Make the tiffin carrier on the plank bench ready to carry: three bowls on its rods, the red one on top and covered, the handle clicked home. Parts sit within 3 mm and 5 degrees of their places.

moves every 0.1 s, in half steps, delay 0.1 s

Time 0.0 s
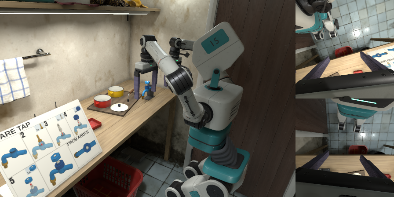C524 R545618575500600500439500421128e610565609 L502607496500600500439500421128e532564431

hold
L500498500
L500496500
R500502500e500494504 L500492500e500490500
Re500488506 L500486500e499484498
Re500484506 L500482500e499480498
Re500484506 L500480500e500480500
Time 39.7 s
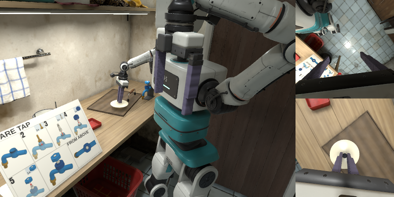C524 R455660592487599494455500589018e534566601 L519559373500600500544500410128e590516371

R479404473e499486499
R460422449e465494506
R442440427500498500500
R431458415
R427468408
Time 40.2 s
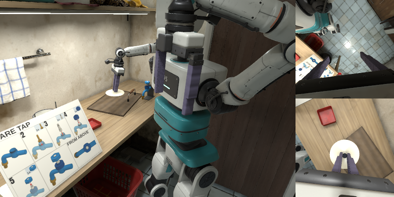C524 R445638579488599494454499589018e523564602 L519559373500600500544500410128e590516371

R426472405500498500500e394518502
R427472408e391526494
R427472408499498501500e387528483
R427472408e385534473
R427472408499498501500
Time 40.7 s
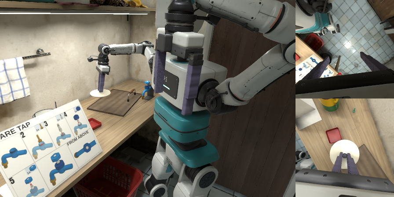C524 R425630554488599494453500588018e491571599 L519559373500600500544500410128e590516371

R427472408
R427472408
R428472409
R435474416
R446478428501498501500
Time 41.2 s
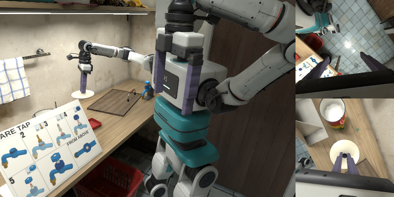C524 R405623528489599494452500588018e462578581 L519559373500600500544500410128e590516371

R459484447
R471488463
R485494481
R496498496499500501500
hold
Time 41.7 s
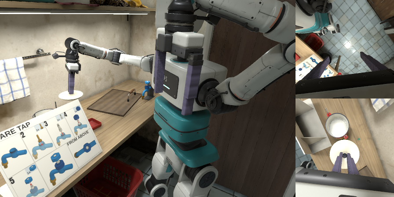C524 R396619518488599494452499588018e454578572 L519559373500600500544500410128e590516371

hold
hold
hold
hold
R485500481
R469500459
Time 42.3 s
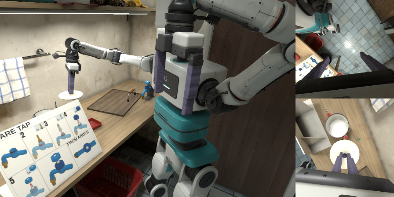C524 R395619516488599493452500588018e453579570 L519559373500600500544500410128e590516371

R457500440
R446500431
R443500428
R445500427
R443502428
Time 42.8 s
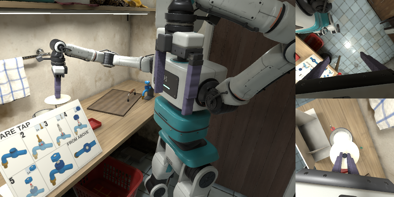C524 R382620498489599494452500587018e443577549 L519559373500600500544500410128e590516371

R446510434
R465534455
R483554480
R496556496
R499544501
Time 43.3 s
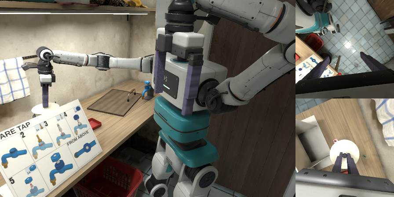C524 R374630488488599494452500587018e440579536 L519559373500600500544500410128e590516371

R500524500
hold
hold
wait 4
R500504500
R500512500
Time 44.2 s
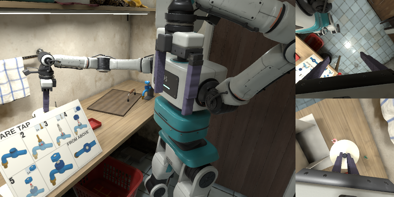C524 R374633488488599494452500587018e440581537 L519559373500600500544500410128e590516371

R500514500
R500512500
R500506500
R500502500500500500522
hold
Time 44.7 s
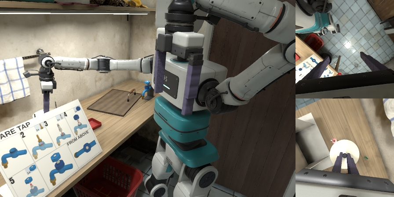C524 R374636488488599494452500587018e441582537 L519559373500600500544500410128e590516371

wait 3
R500500500
hold
hold
R501474501
R505446507500498500500
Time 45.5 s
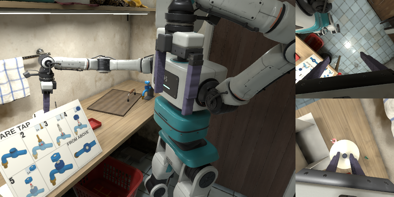C524 R374636488488599494452500587040e441582537 L519559373500600500544500410128e590516371

R520436531499496501500
R539446561499492501500
R555468589497488500500
R566490601499486499500
R570502605499484499500
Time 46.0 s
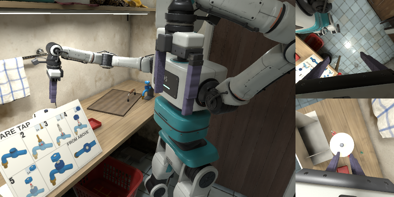C524 R383623503487599492445500584040e447579559 L519559373500600500544500410128e590516371

R572508606497484500500
R570512608497484500500
R569516606499484499500
R570518605499484499500
R570518605499486499500
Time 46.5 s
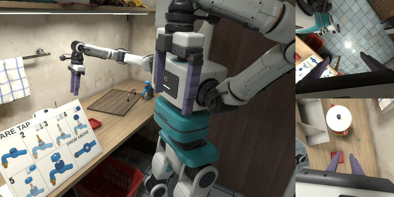C524 R400625529487598488435500576040e465579583 L519559373500600500544500410128e590516371

R570518605499486499500
R569518604497484500500e611462553
R569516604497484500500e611466540
R569516604497486500500e606468528
R569518604500486500500e599476518
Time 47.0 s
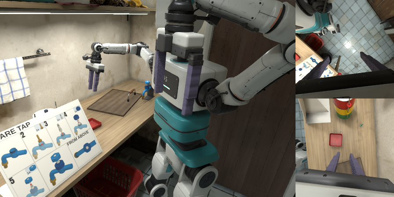C524 R421630561488598484423501564040e501567601 L519559373500600500544500410128e590516371

R569518604500484500500
R569516604497484500500
R569516604497484500500
R569518604499484501500e564504498
R567518605500484500500
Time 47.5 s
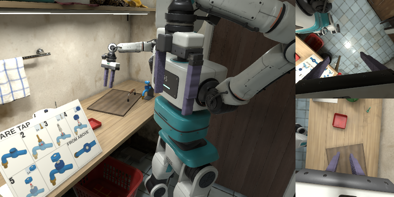C524 R440635589489597480415501552040e524564602 L519559373500600500544500410128e590516371

R567518605500486500500
R569516604499486501500
R569516604499484501500e528512495
R569518604500484500500e514520499
R569520604500484500500
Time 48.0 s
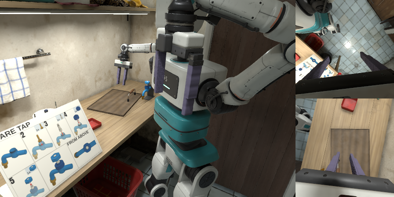C524 R459640618490597476408500540040e533568601 L519559373500600500544500410128e590516371

R564522600500486500500
R552538581500490500500
R536554559503492500500
R519556533503494500500
R508546512
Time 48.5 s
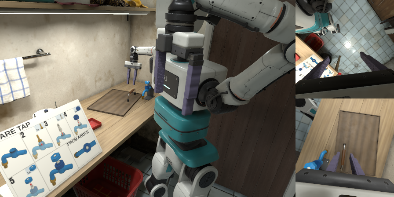C524 R473648639492596474405500531040e530572602 L519559373500600500544500410128e590516371

R500526503
hold
hold
hold
hold
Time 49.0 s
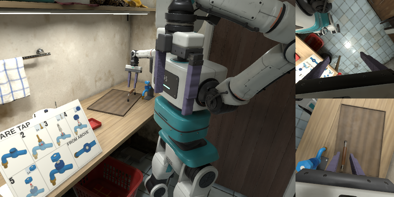C524 R473655640492597475404500530040e528575603 L519559373500600500544500410128e590516371

R501518501500498500500
R501538501
R500546500
R499544499
R500540500
